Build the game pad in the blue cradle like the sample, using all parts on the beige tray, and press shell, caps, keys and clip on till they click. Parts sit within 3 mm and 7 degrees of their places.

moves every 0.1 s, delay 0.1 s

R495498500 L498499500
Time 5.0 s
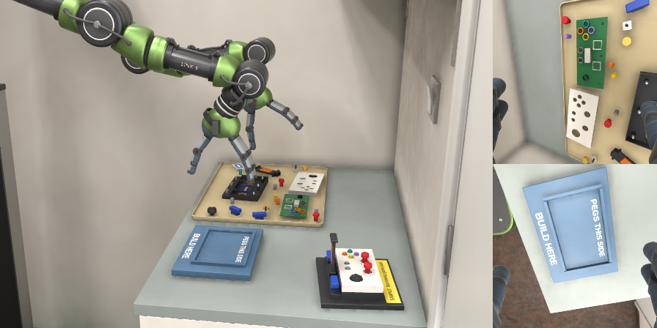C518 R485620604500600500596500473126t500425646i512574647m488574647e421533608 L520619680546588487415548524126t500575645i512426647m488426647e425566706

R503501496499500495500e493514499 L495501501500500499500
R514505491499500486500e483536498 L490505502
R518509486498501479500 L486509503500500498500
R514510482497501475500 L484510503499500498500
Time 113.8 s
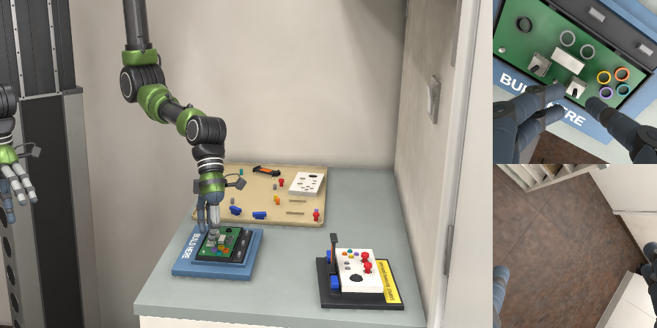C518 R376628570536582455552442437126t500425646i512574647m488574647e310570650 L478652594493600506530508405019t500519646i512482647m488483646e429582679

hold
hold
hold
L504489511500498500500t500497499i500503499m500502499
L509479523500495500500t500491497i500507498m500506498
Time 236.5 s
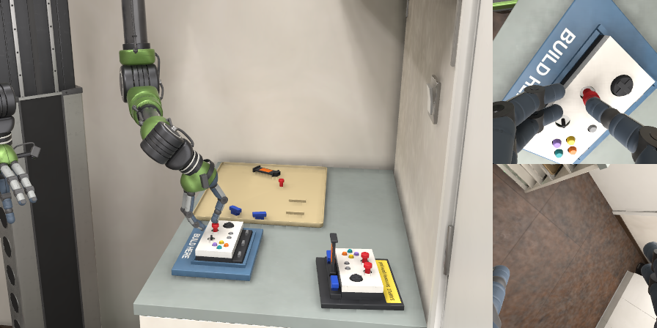C518 R376628570537581455552442437126t500425646i512574647m488574647e310570650 L476651605515599506589484543021t500519644i512482646m488481646e428581674

L499512502500500503500
hold
hold
L500499502t500499503
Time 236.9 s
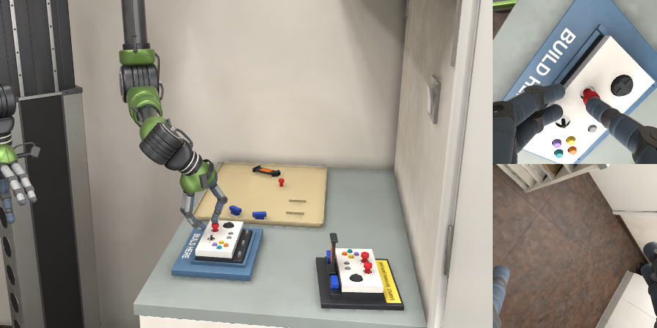C518 R376628570537581455552442437126t500425646i512574647m488574647e310570650 L476651605515599506589483543021t500520644i512482646m488481646e428581674

L501487504
L506481515499496503500
L512478527499491503500
L518483543499485502500t500500498
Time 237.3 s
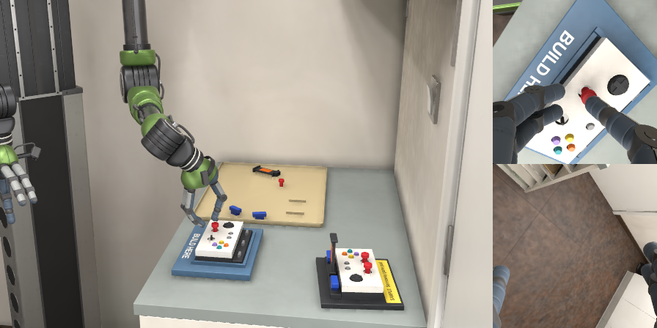C518 R376629570536582455552442437126t500425646i512574647m488574647e310570650 L477647607513599506588486545020t500519647i512482646m488481646e428582678

L522488554498481502500
L526492562498478502500
L528495566498476502500
L529497567498474502500
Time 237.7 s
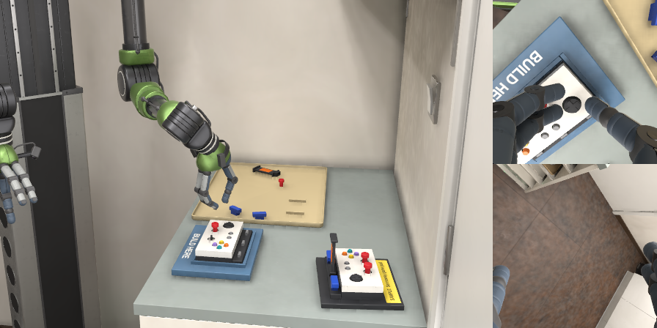C518 R376628570536582455552442437126t500425646i512574647m488574647e310570650 L485643625508599506576490564020t500519645i512482646m488481646e424582686

L529498568498474502500
L529499568498474502500
L530500569499474501500
L530502569499474501500
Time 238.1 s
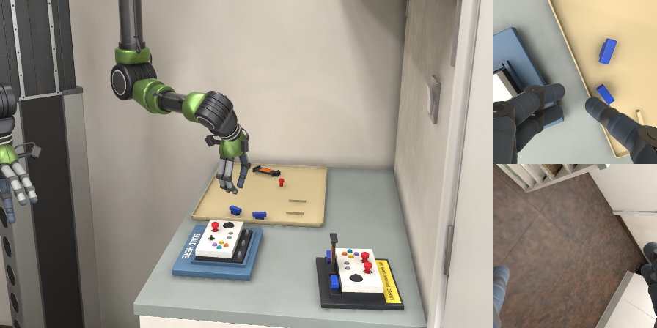C518 R376628570536582455552442437126t500425646i512574647m488574647e310570650 L496643648503600505553494584020t500519645i512482646m488481646e421582688

L530503569498474501500
L530504568498473500500
L530505568498473500500
L530507568498474500500
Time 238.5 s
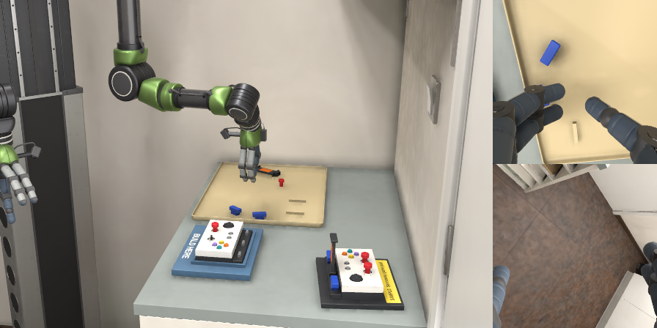C518 R376628570536582455552442437126t500425646i512574647m488574647e310570650 L506644672500600502524498597020t500519645i512482646m488481646e423582685

L530508568498474500500
L529510568498475500500
L528512566498475499500
L526515561499478499500
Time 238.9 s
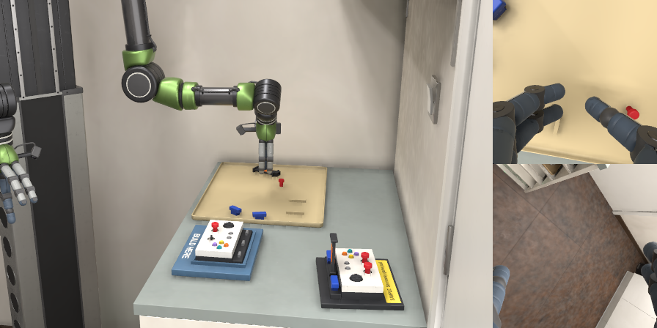C518 R376628570536582455552442437126t500425646i512574647m488574647e310570650 L517647695499600498494502600020t500519645i512482646m488481646e434582684

L524518555499480499500
L518522542499485499500
L513522529500490499500
L506516515
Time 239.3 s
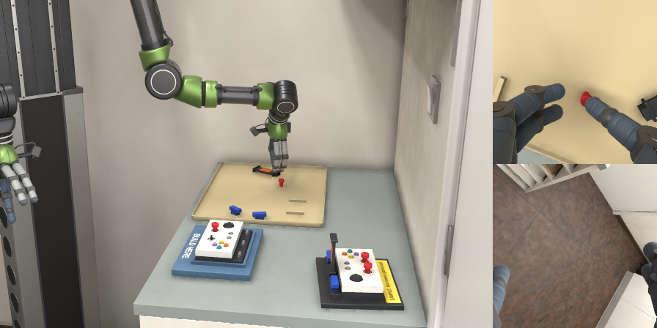C518 R376628570536582455552442437126t500425646i512574647m488574647e310570650 L525654712501600496472504596020t500519645i512482646m488481646e446580687

hold
hold
L499499500500500500500
hold
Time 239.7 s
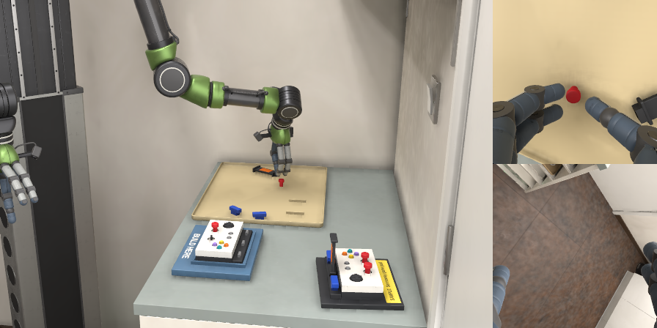C518 R376628570536582455552442437126t500425646i512574647m488574647e310570650 L526657715501600497469503595020t500519645i512482646m488481646e448579688

hold
L500506499
L500512499
L500516498
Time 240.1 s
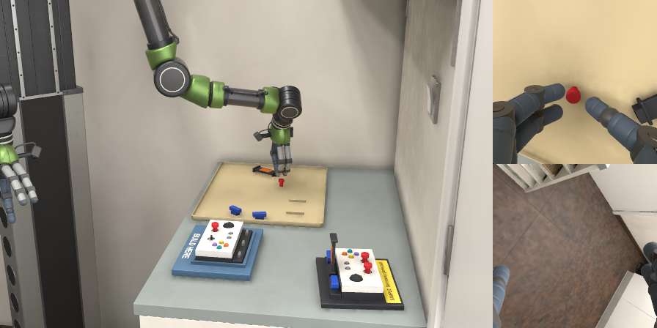C518 R376628570536582455552442437126t500425646i512574647m488574647e310570650 L526658715501600496469504595020t500519645i512482646m488481646e449579688

L499515499
L499513499
L499510499
hold
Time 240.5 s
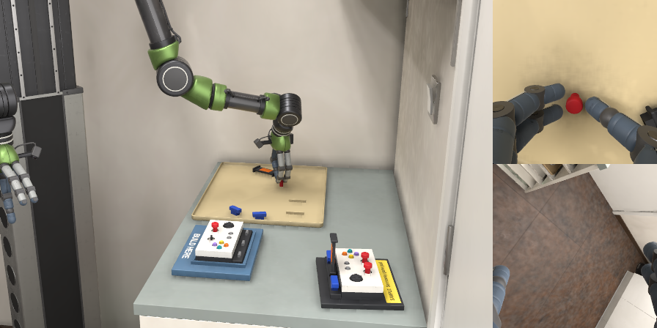C518 R376628570536582455552442437126t500425646i512574647m488574647e310570650 L526663714501600497469504595020t500519645i512482646m488481646e451578688

L499502500
hold
hold
hold
hold
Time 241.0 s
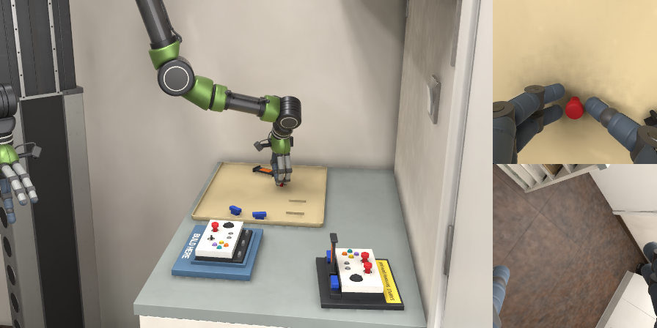C518 R376628570536582455552442437126t500425646i512574647m488574647e310570650 L526664714501600497469504595020t500519645i512482646m488481646e451578688

hold
hold
L499499499
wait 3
Lt500495500i500505500m500506500
hold
hold
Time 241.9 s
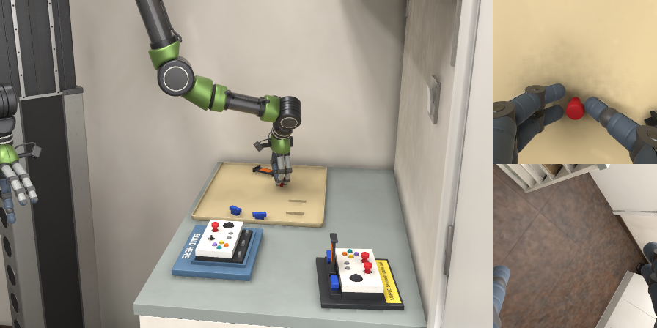C518 R376628570536582455552442437126t500425646i512574647m488574647e310570650 L526664714501600497469504595014t500516645i512485647m488485646e451578688

hold
Lt500498500m500504500
Lt500497500m500505500
Lt500496500m500507499
Lt500495500m500507499
Lt500495499m500508497
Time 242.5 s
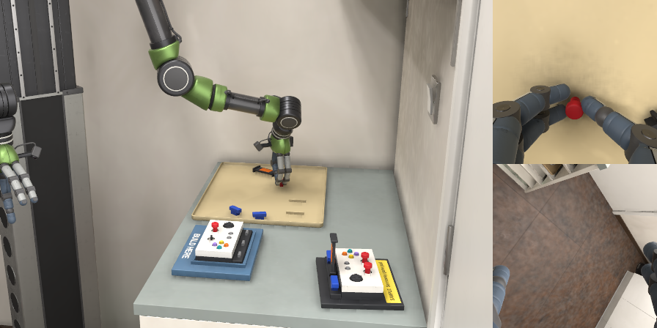C518 R376628570536582455552442437126t500425646i512574647m488574647e310570650 L526664714501600497469504595011t500515646i512487646m488486648e451578688

Lt500495498
hold
hold
hold
